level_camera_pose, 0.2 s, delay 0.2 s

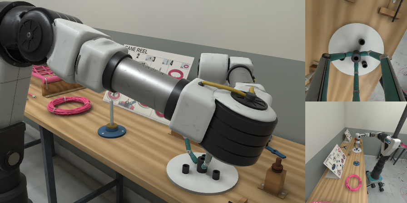R 163 483 779, 0 100 0, -84 0 -54, 26, tips 0 -19 199, 16 10 199, -17 10 199. Camera 522, 1 35 94, 100 -2 0
R541621445500600500416500446026t500500500i500500500m500500500

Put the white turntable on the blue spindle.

R538612448500600500415500447011t500515495i481488492m520488492
